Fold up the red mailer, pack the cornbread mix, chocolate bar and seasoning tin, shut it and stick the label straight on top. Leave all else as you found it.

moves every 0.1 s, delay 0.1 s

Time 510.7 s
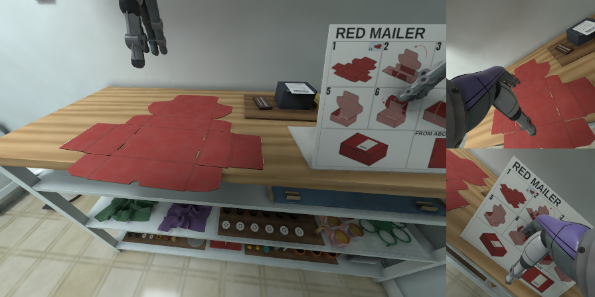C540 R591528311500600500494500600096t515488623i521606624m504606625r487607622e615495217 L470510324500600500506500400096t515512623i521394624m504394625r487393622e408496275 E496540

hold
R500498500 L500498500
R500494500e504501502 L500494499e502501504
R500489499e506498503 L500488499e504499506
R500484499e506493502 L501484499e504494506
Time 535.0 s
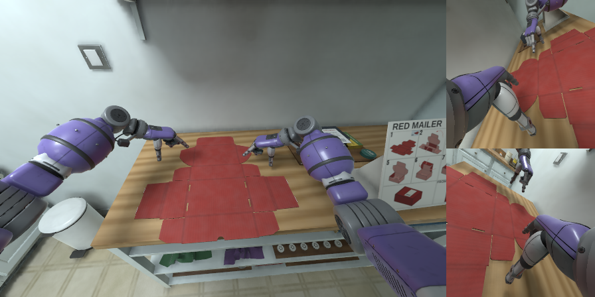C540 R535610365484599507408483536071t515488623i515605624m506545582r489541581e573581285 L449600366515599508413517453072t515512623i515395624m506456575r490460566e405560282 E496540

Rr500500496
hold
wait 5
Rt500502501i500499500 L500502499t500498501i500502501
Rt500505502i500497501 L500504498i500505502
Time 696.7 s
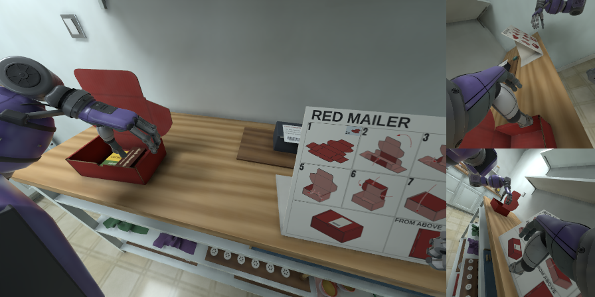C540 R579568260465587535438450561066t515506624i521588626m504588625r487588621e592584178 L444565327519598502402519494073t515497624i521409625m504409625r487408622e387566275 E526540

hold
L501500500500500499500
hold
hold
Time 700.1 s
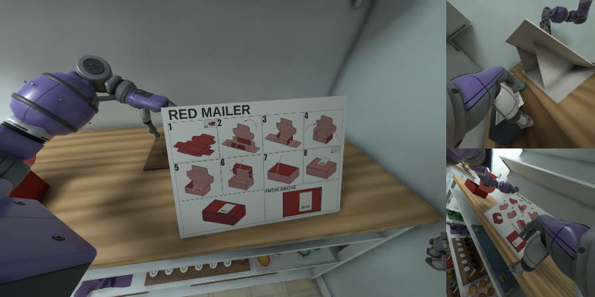C540 R579568260465587535438450561066t515506624i521588626m504588625r487588621e592584178 L458565352530595497405530507077t515499624i521407625m504407625r487407622e394552296 E526540

L542503527501505499500
L547503519501503501500
L549504511
L551505506501501502500
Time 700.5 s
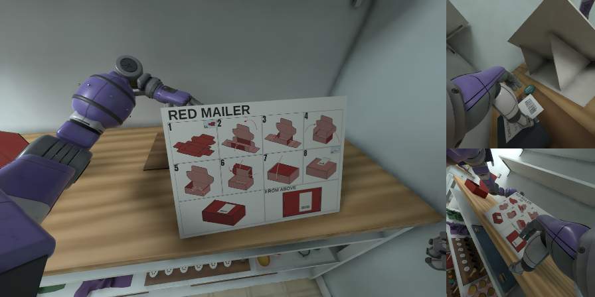C540 R579568260465587535438450561066t515506624i521588626m504588625r487588621e592584178 L474567362531595495406531515077t515500624i521407625m504407625r487407622e413557310 E526540

L552506504
L552505504501501501500
L549505503500502501500
L544504502
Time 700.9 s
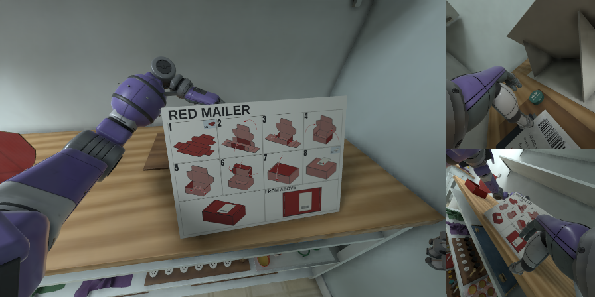C540 R579568260465587535438450561066t515506624i521588626m504588625r487588621e592584178 L495569365528596495406529516077t515500624i521407625m504407625r487407622e427559316 E526540

L530503501501501501500
L513501501
hold
hold
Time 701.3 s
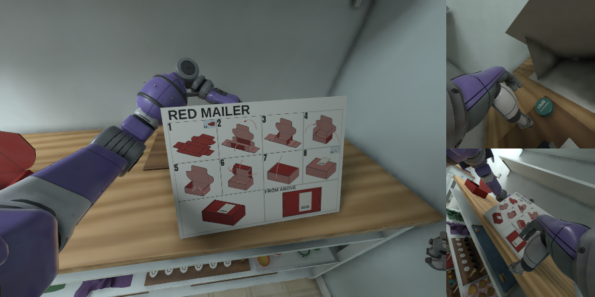C540 R579568260465587535438450561066t515506624i521588626m504588625r487588621e591584178 L508570365527596495406527518077t515500624i521407625m504407625r487407622e437558319 E526540

hold
hold
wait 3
L499500499
hold
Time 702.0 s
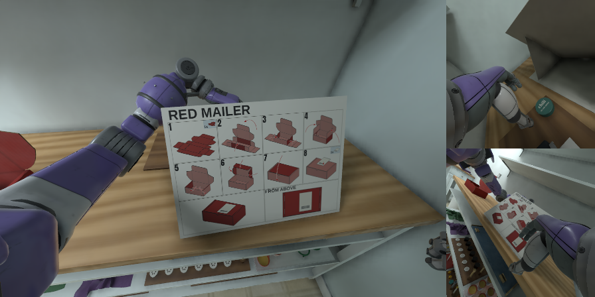C540 R579568260465587535438450561066t515506624i521588626m504588625r487588621e592584178 L508570365527596495406527518077t515500624i521407625m504407625r487407622e437559319 E526540

hold
hold
L505513495501500504500
L511526489501500509500
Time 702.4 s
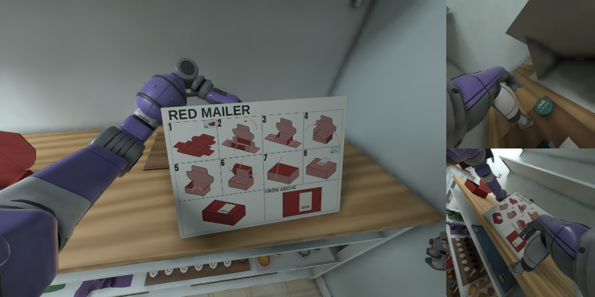C540 R579568260465587535438450561066t515506624i521588626m504588625r487588621e592584178 L508570365527596495405527518077t515500624i521407625m504407625r487407622e437559319 E526540

L514535485502500511500e501509497
L513535485502500512500
L510533488502500511500
L508529490502500509500
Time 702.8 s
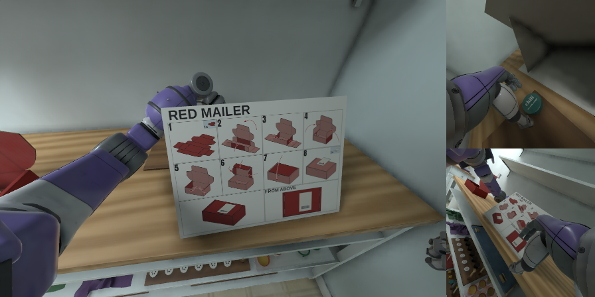C540 R579568260465587535438450561066t515506624i521588626m504588625r487588621e592584178 L513585359510599498402511519077t515500624i521407625m504407625r487407622e437562318 E526540

L504522494501500505500
L501515497500500502500
L500509499
hold
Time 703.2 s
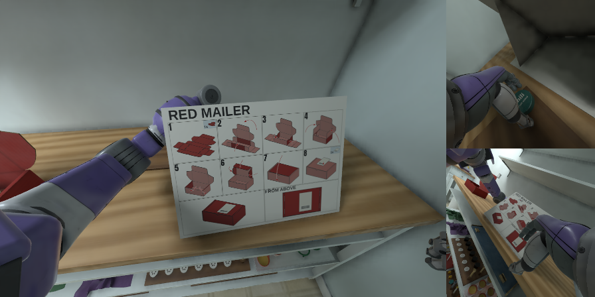C540 R579568260465587535438450561066t515506624i521588626m504588625r487588621e592584178 L514593357503600499402504519077t515500624i521407625m504407625r487407622e439565316 E526540

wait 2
Lt500494500i500505500m500506500r500505500
Lt500489500i500511500m500511500r500511500
Lt500488500i500512500m500512500r500512500
Lt500488500i500512500m500512500r500512500
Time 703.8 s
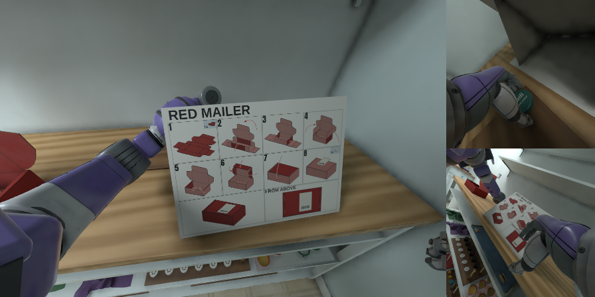C540 R579568260465587535438450561066t515506624i521588626m504588625r487588621e592584178 L514594357504600499402504519068t515495624i521412626m504412625r487411622e439566316 E526540

Lt500496500i500505500m500505500r500505500
Lt500502500i500501500m500500499r500505500
Lt500494499i499503499m500501499r500504500
Lt501485498i499507499m500504499
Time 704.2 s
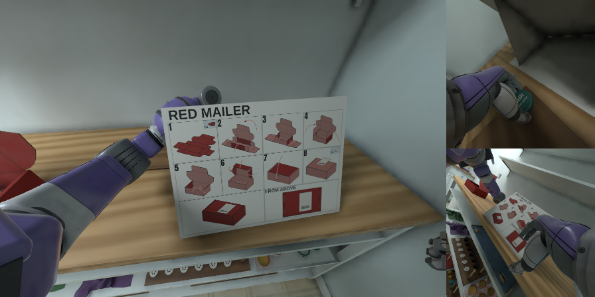C540 R579568260465587535438450561066t515506624i521588626m504588625r487588621e592584178 L514594357504600499402504519054t515489625i521421626m504420625r487422622e439566316 E526540

Lt501478497i499510498m500506499
Lt501481498
Lt501480497i500513499m500509499r500502500
hold
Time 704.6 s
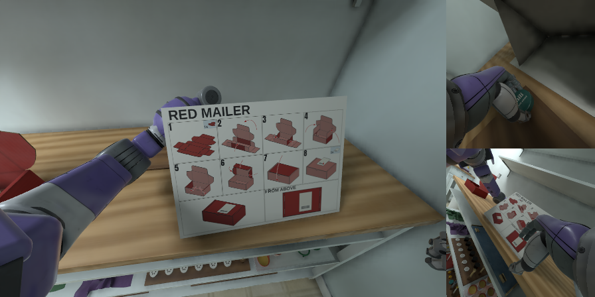C540 R579568260465587535438450561066t515506624i521588626m504588625r487588621e592584178 L514594357504600499402504519051t515486624i521421625m504420625r487425622e439566316 E526540

hold
L497487504500500498500
L494473508499500494500
L490461513498500490500
